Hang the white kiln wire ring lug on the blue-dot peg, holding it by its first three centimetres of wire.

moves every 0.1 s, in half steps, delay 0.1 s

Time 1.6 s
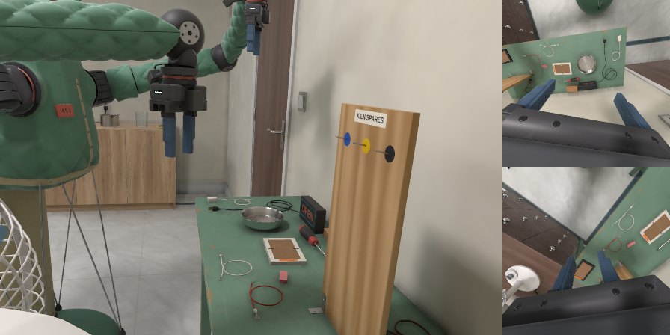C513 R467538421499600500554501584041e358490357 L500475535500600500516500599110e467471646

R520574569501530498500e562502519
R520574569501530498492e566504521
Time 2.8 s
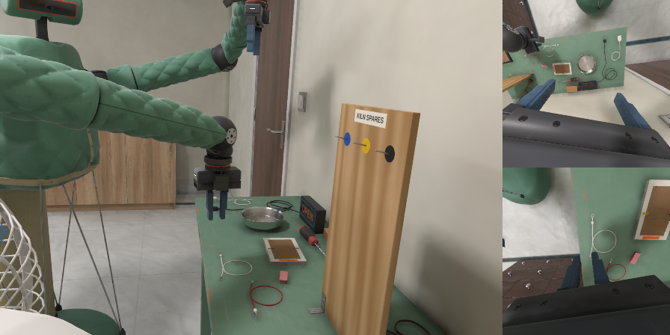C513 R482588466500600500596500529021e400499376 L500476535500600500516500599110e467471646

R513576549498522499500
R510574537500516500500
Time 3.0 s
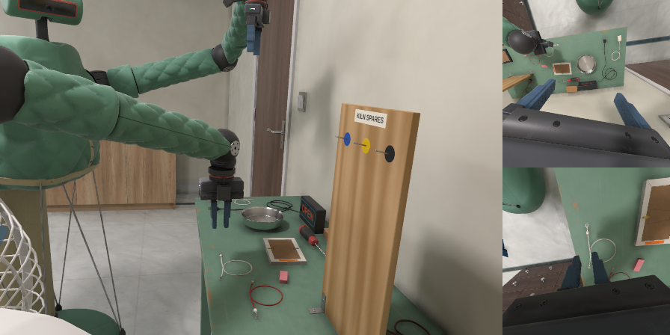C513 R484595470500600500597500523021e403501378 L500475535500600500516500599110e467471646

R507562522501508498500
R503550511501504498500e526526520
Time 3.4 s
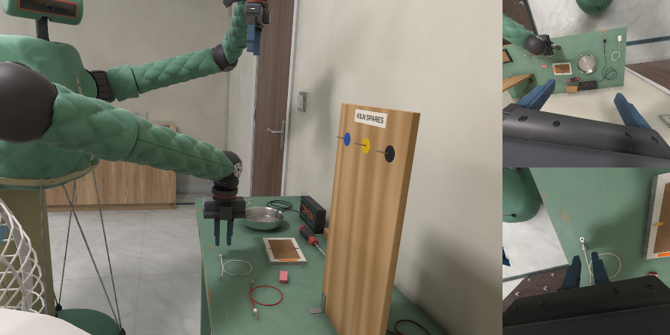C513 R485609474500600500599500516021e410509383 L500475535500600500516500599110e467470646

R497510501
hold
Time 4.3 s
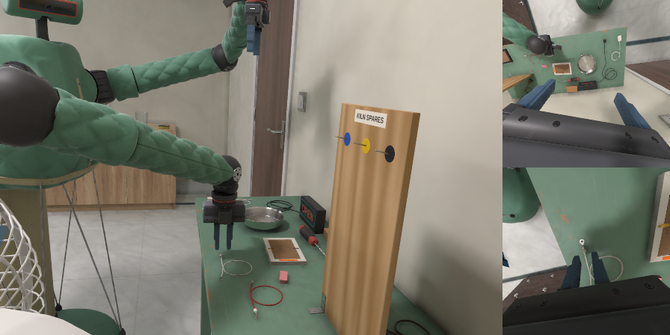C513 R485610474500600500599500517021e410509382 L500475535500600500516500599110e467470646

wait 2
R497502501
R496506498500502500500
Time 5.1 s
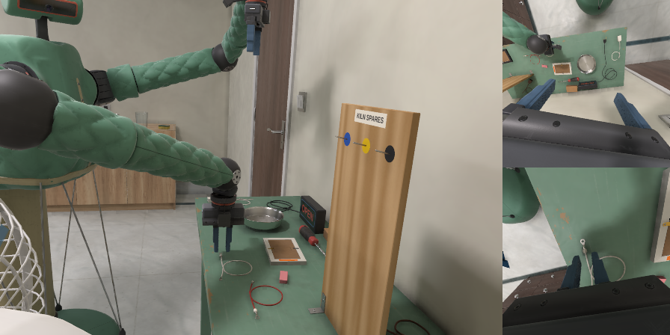C513 R485612473500600500599500516021e409511382 L500475535500600500516500599110e467470646

R497506496
R498508499
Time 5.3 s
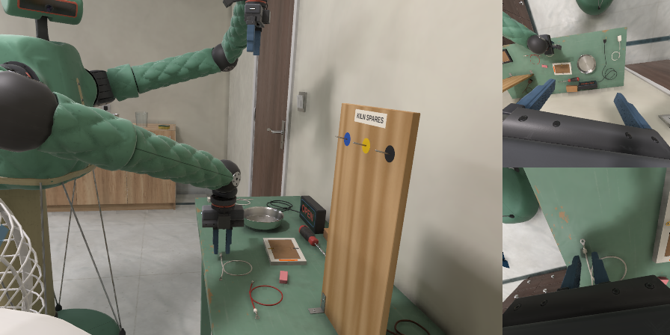C513 R485613473500600500599500515021e409512382 L500475535500600500516500599110e467470646

R498508499500502500500
R498506499
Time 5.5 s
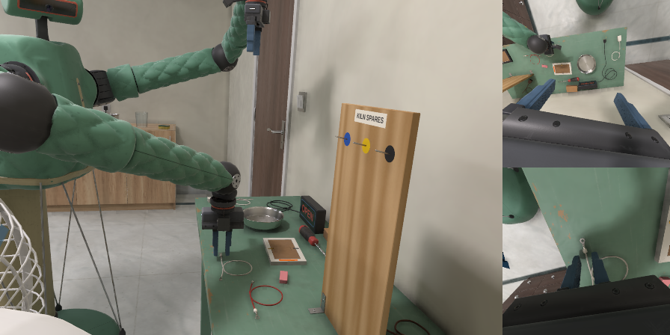C513 R484615472500600500599500515021e409512382 L500475535500600500516500599110e467470646

R496506498
R496508498
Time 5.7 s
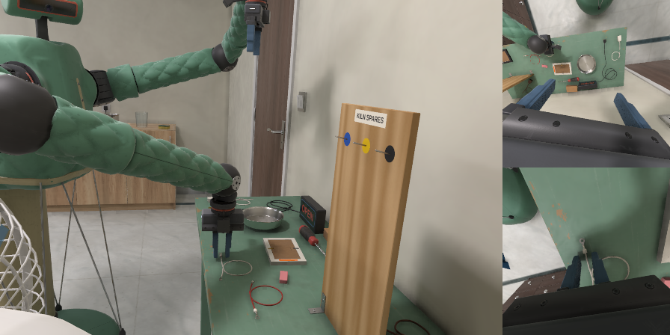C513 R484616472500600500599500514021e409513382 L500475535500600500516500599110e467470646

R496508498
R496508498
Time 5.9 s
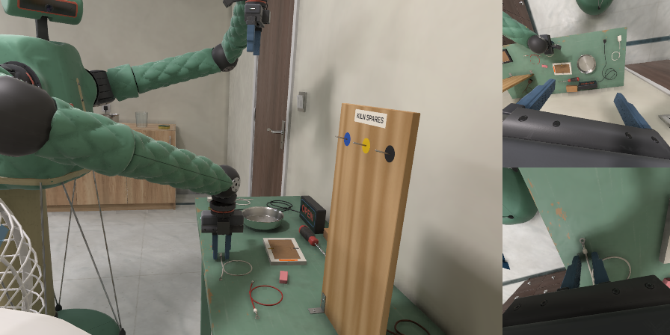C513 R484617472500600500599500514021e409513382 L500475535500600500516500599110e467470646

R498506499
R499496502
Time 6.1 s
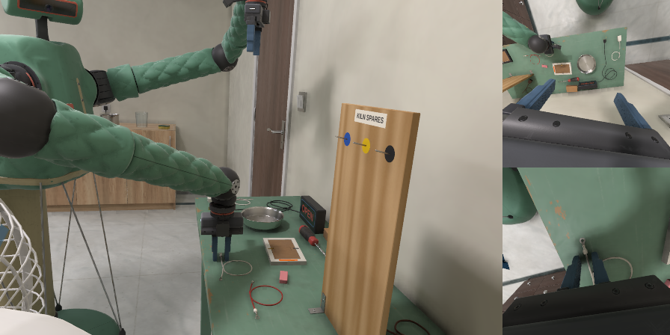C513 R484618471500600500599500514021e409514382 L500475535500600500516500599110e467470646

hold
hold
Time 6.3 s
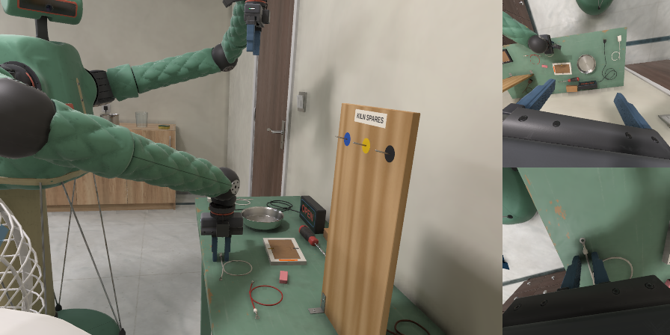C513 R484618471500600500599500514021e409514382 L500475535500600500516500599110e467470646

hold
hold
hold
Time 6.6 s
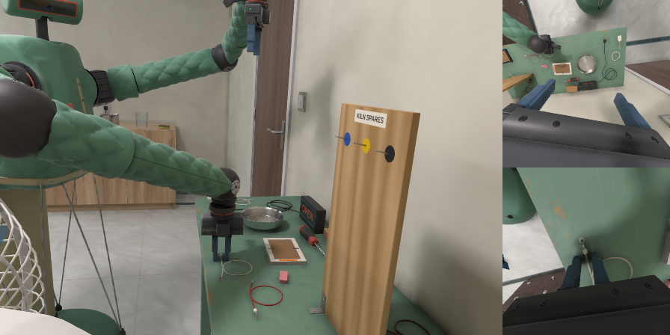C513 R484618471500600500599500514021e409514382 L500475535500600500516500599110e467470646

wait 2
R498496504498500499479
hold
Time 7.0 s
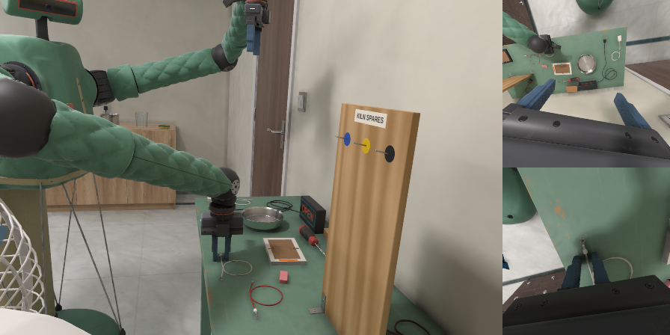C513 R484618471500600500599500514021e409514382 L500475535500600500516500599110e467470646

hold
hold
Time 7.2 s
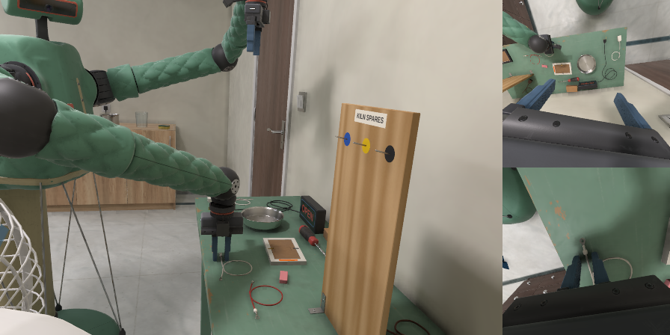C513 R484618472500600500599500514008e409514382 L500475535500600500516500599110e467470646

hold
hold
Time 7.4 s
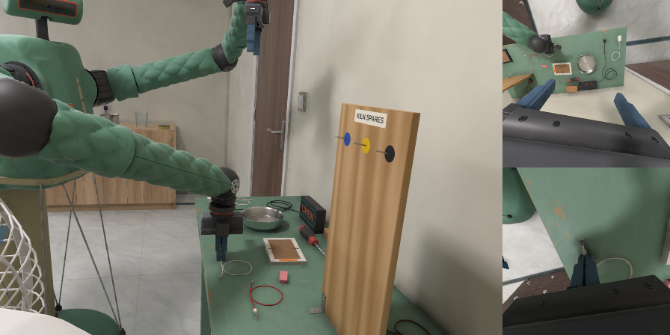C513 R484618472500600500599500514001e409514382 L500475535500600500516500599110e467470646

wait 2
R499492502501502498500
R500484500502504496500
R502470501502508492500
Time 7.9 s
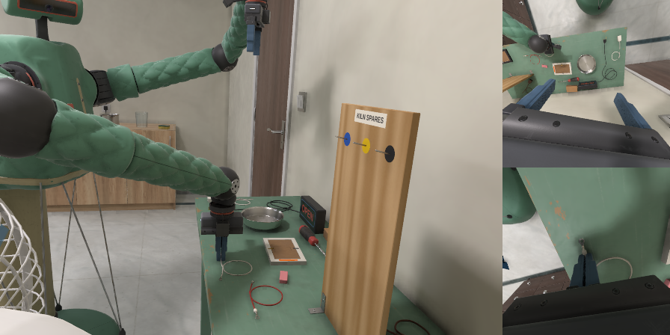C513 R484617472501600500599499513001e408513381 L500475535500600500516500599110e467470646

R504456500505512487500
R505444498507518481500
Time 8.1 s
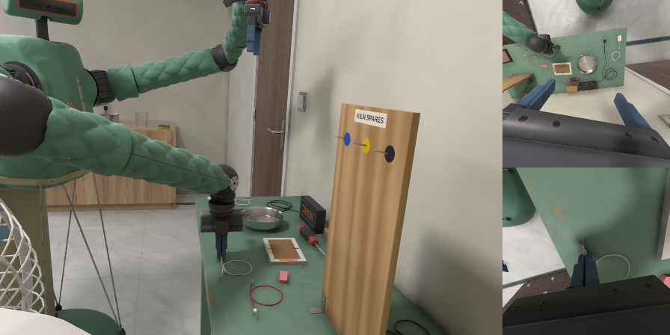C513 R485614471503600501599497511001e407513380 L501476535500600500516500599110e467470646

R508434497509522478500
R513430496510522476500e470486480
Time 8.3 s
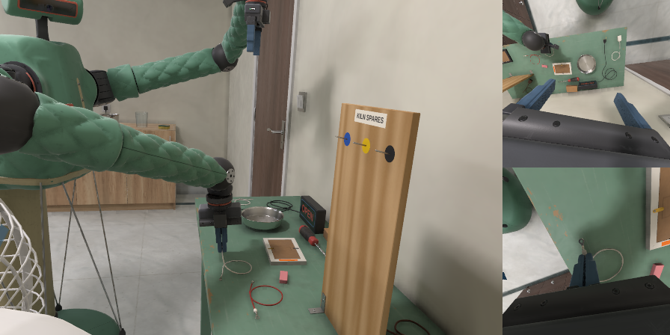C513 R486607471512599504599488502001e401510376 L500475535500600500516500599110e467470646

R516430495513524475500e468488479
R518430491515524476500e465490477
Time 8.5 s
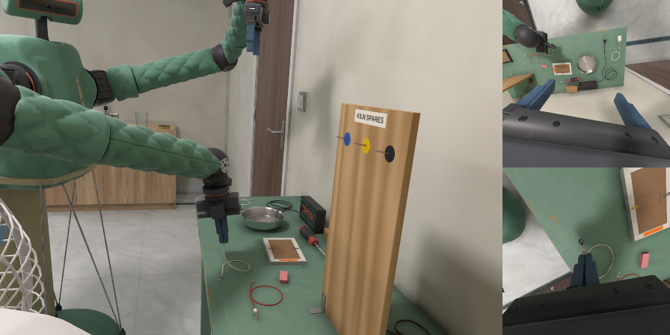C513 R487600470522597507597479493001e397508373 L500475535500600500516500599110e467470646

R519428490515522476500 L498498504
R521430486515522476500
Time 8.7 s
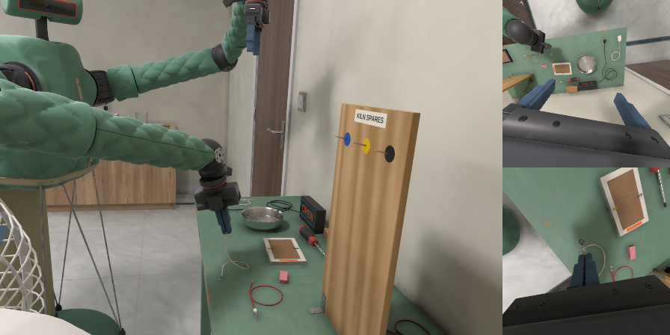C513 R490592469531595510594471483001e392507370 L500475535500600500516500599110e467470646

R522432484517522477500
R524432483519522476500
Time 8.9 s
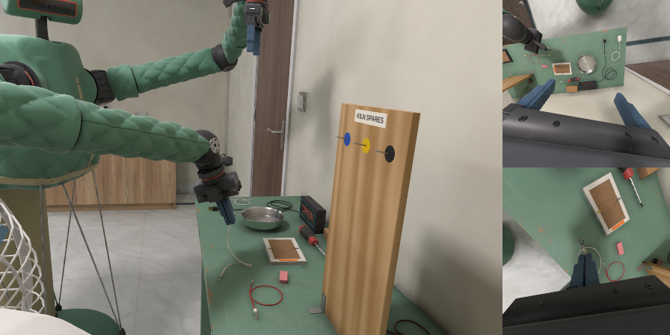C513 R492585467540591512589464473001e387507367 L500476535500600500516500599110e467470646

R525434482519522476500
R527436478520520479500e470500484
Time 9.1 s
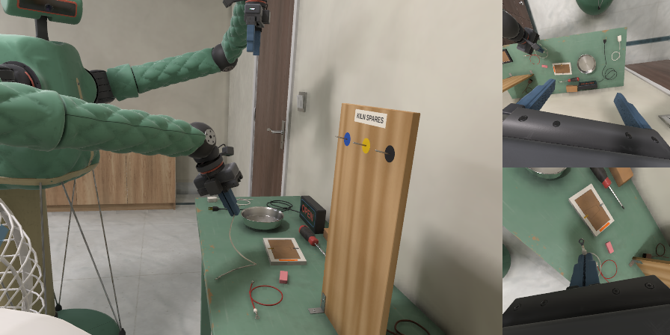C513 R495578465549586515583459463001e383508365 L500476535500600500516500599110e467470646

R528434476521520477500
R528434476523518478500
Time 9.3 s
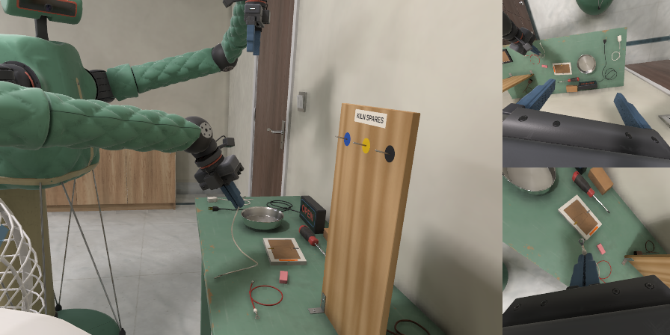C513 R498571462557580518577456453001e378507363 L500475535500600500516500599110e467470646

R527440474523518478500
R530440473523518478500
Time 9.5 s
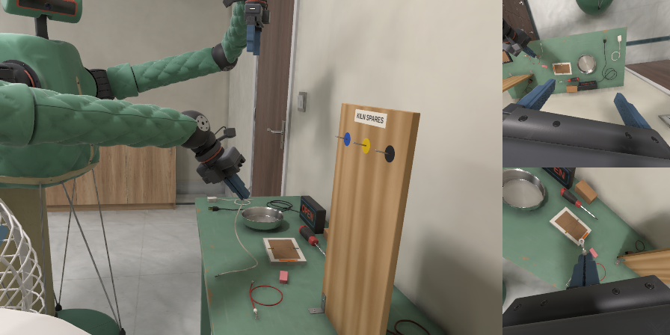C513 R501565459564574520570455444001e374508361 L500476535500600500516500599110e467470646

R530440468525516479500
R530440468525514479500
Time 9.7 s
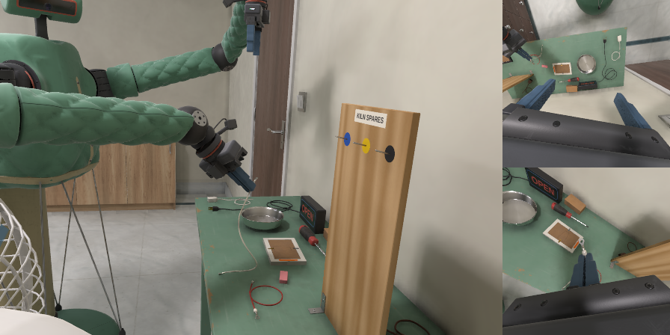C513 R505558456571567522562455436001e371510360 L500476535500600500516500599110e467470646

R530442464527514478500e478508491
R527444465527514478500
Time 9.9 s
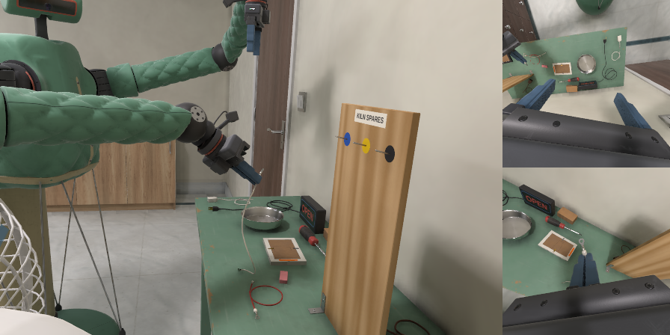C513 R508552452577559524555457428001e367510359 L500475535500600500516500599110e467470646

R528442460527514478500
R527448458528512481500
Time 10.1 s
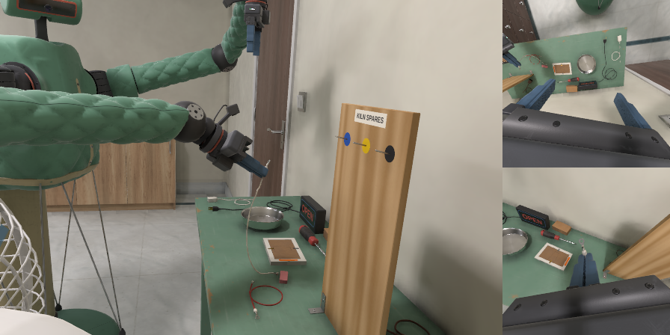C513 R512547448583550525548461421001e364512358 L500476535500600500516500599110e467471646

R528450456528510481500
R525452452529508479500
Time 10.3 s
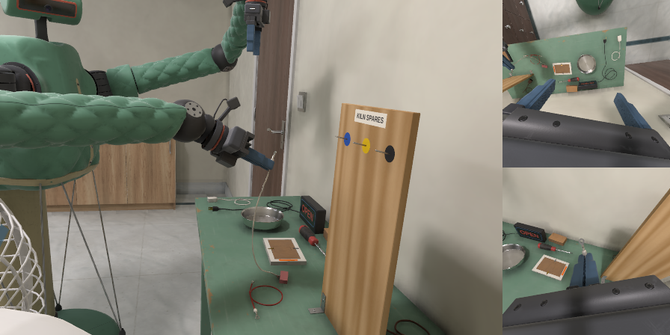C513 R515541443587541527542467415001e361514357 L500475535500600500516500599110e467471646

R521456450529508479500
R519460447531508480500
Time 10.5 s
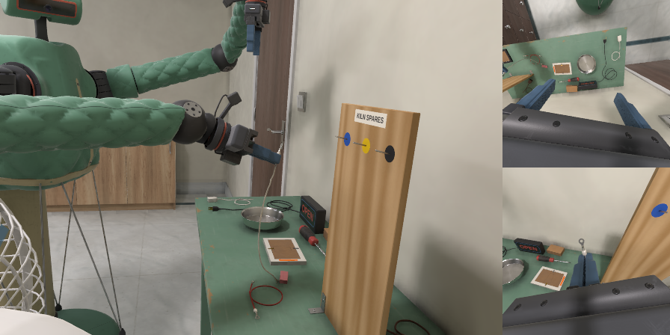C513 R518536437591532528537474411001e359517356 L500476535500600500516500599110e467471646

R518464444531506480500
R514468442528504481500
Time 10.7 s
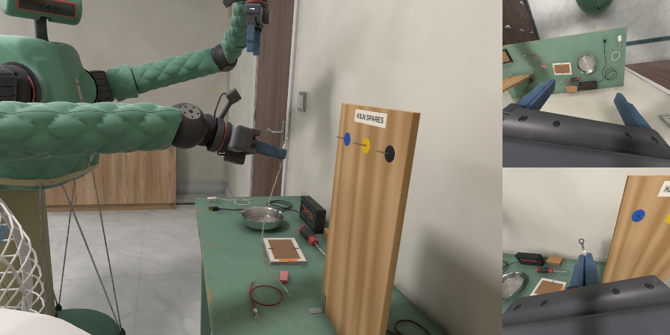C513 R520533433593524529534479408001e357519356 L500476535500600500516500599110e467471646

R511474445527504483500
R508478450524502483500
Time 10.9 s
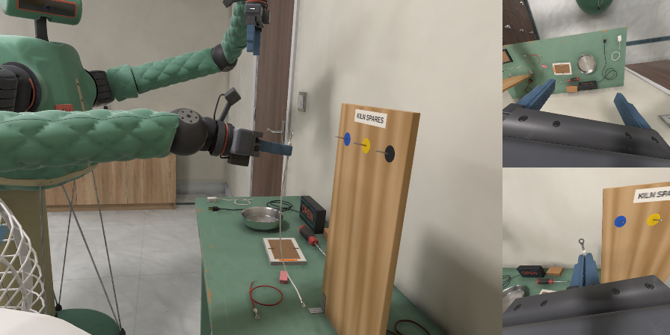C513 R522529424595513529531489405001e354526356 L500475535500600500516500599110e467471646

R506486458519500485500
R504490471514502491500
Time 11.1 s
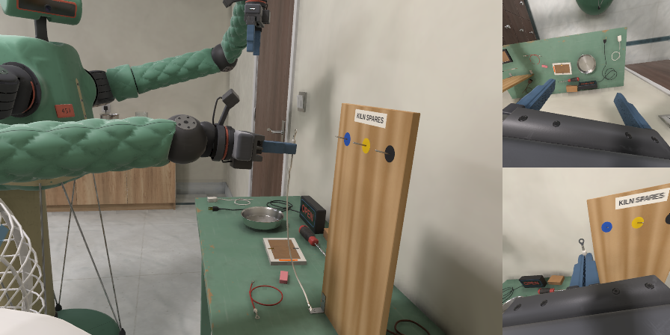C513 R523528419595505530530496405001e352531356 L500476535500600500516500599110e467471646

R500494482507502495500
R499492493
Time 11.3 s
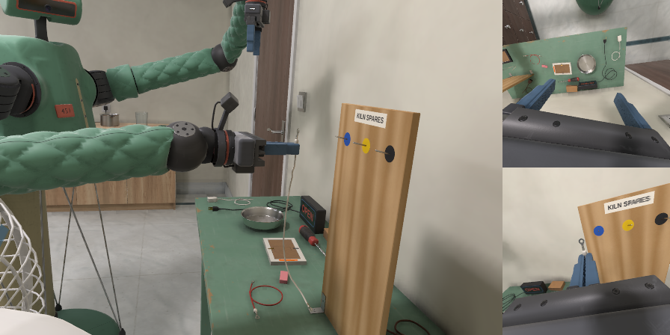C513 R523527416596501529529500404001e351534356 L500476535500600500516500599110e467471646

R498496499501500498500
hold
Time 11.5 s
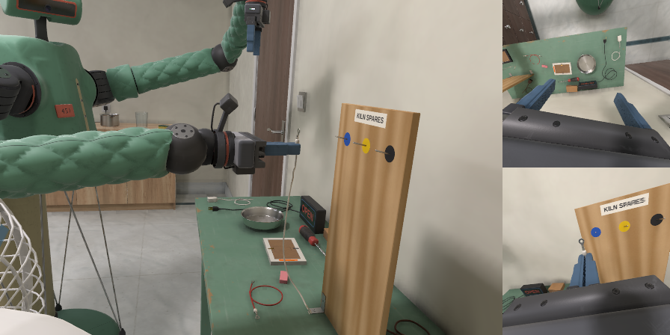C513 R523527415596500529529500404001e351535357 L500476535500600500516500599110e467471646

hold
hold
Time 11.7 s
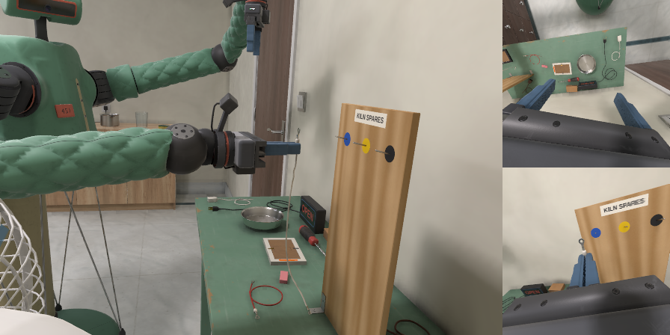C513 R523527415596500529529500404001e351535357 L500476535500600500516500599110e467471646

hold
hold
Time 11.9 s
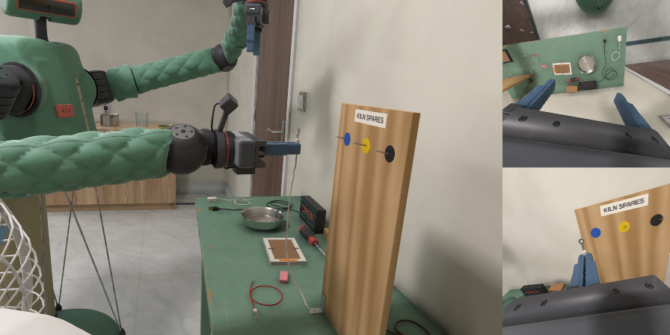C513 R523527415596500529529500404001e351535357 L500476535500600500516500599110e467471646

hold
R504496500e517510507
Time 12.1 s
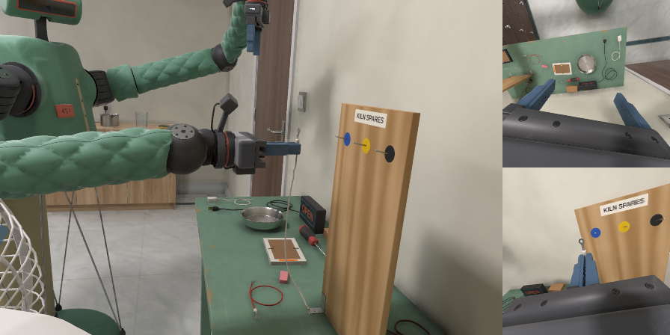C513 R523527415596500529529500404001e351535357 L500476535500600500516500599110e467471646

R513496496e523510508
R527496492e538498509
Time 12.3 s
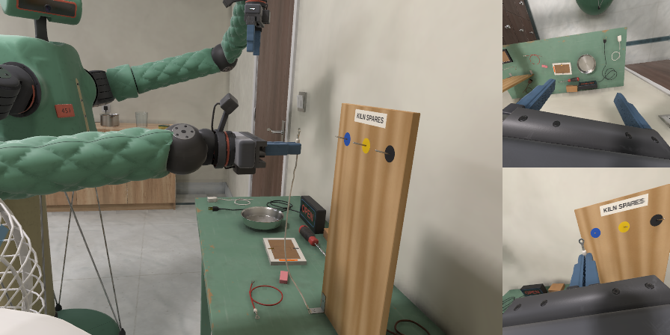C513 R524527414596500529529500404001e353536357 L500475535500600500516500599110e467470646

R538494488e545496510
R541494490e548496512
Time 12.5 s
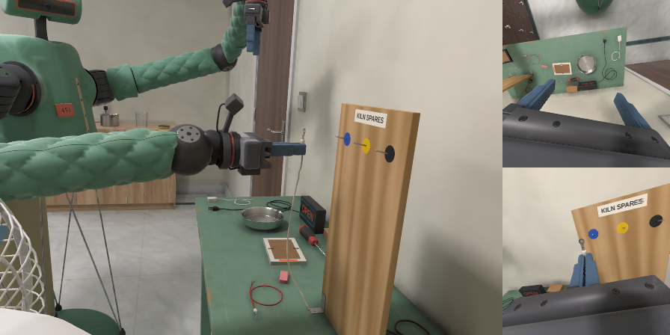C513 R528527413596500529529500404001e356535358 L500476535500600500516500599110e467471646

R538498493e545500512
R532500499e543504513
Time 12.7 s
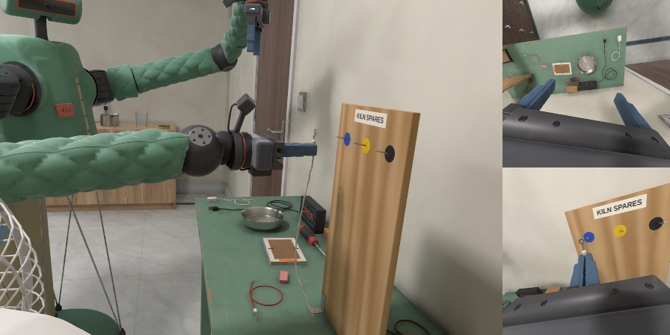C513 R533527411596500530530500404001e360535359 L501476535500600500516500599110e467471646

R527502505
R519500507
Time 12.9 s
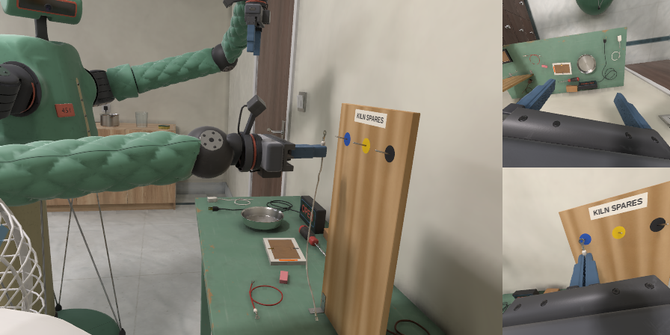C513 R537528411596500530530500404001e363536360 L500476535500600500516500599110e467470646

R510498507
hold
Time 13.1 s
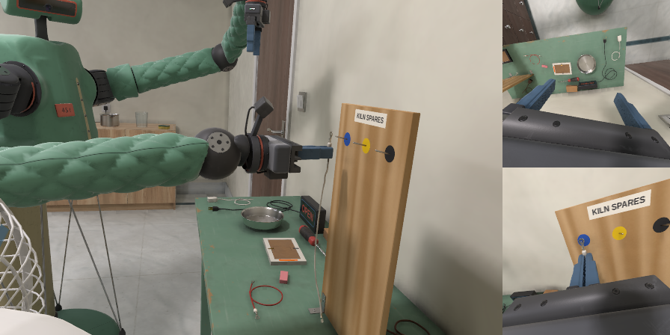C513 R539528412596500530530500404001e364536360 L500476535500600500516500599110e467471646

hold
hold
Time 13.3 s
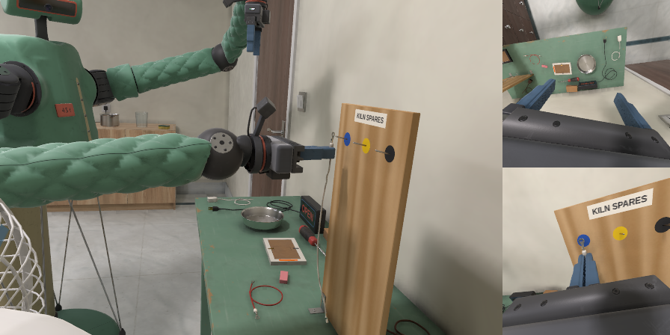C513 R539528412596500529529500404001e364536360 L500476535500600500516500599110e467471646

hold
hold
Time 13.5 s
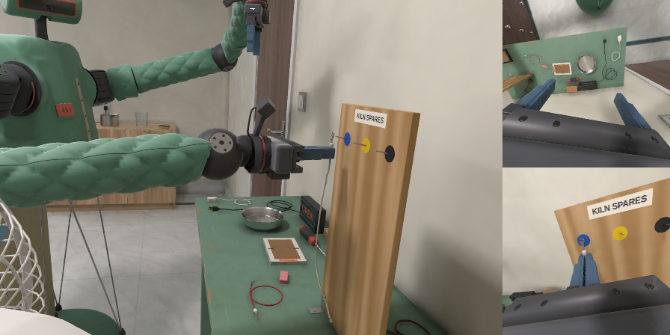C513 R539528412596500529529500404001e364536360 L500475535500600500516500599110e467471646

R497498505
hold
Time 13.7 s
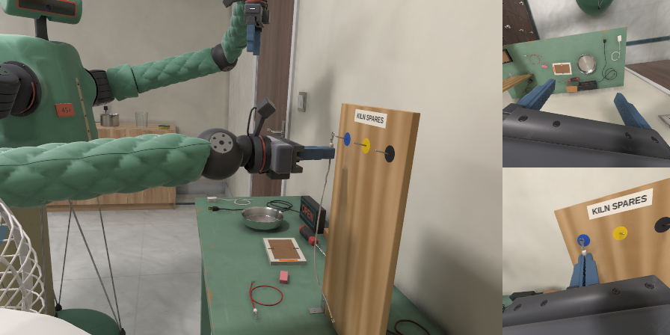C513 R539528412596500529529500404001e364536360 L500476535500600500516500599110e467471646

hold
hold
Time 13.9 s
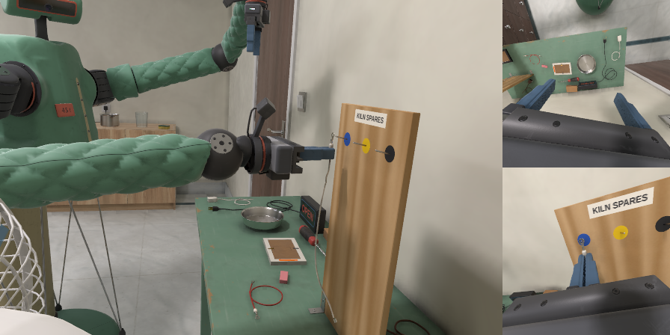C513 R539528412596500529529500404001e364536361 L500476535500600500516500599110e467471646

hold
R497496505
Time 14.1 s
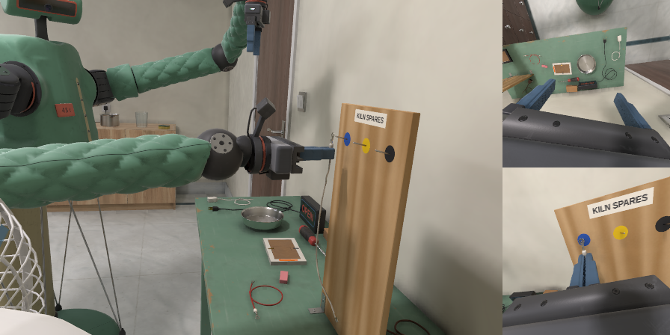C513 R539528412596500529529500404001e364536361 L500476535500600500516500599110e467471646

hold
hold
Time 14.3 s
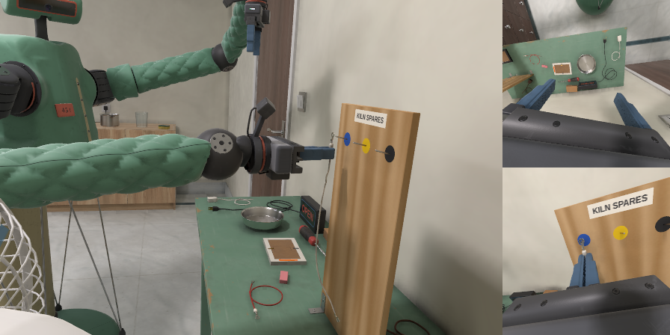C513 R539528412596500529529500404001e364537361 L500476535500600500516500599110e467471646

hold
hold
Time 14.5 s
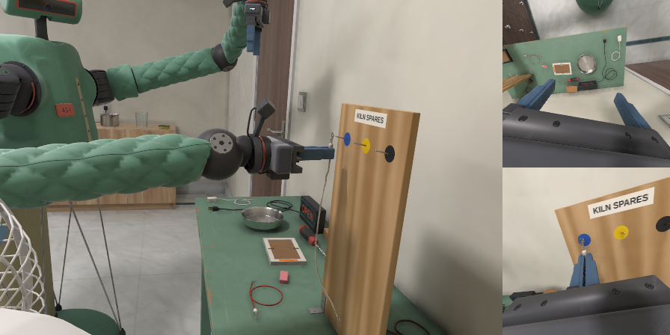C513 R539528412596500529529500404001e364537361 L500476535500600500516500599110e467471646

hold
hold
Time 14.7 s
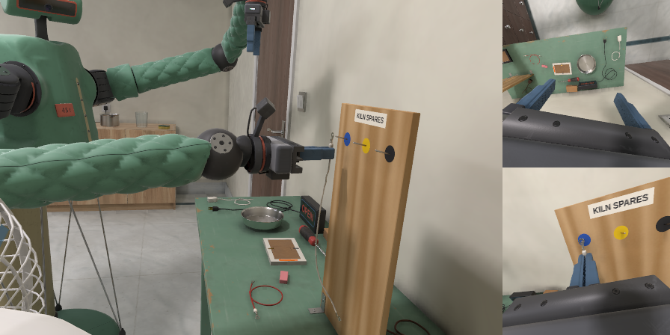C513 R539528412596500529529500404001e364537361 L500476535500600500516500599110e467471646

hold
R500498504
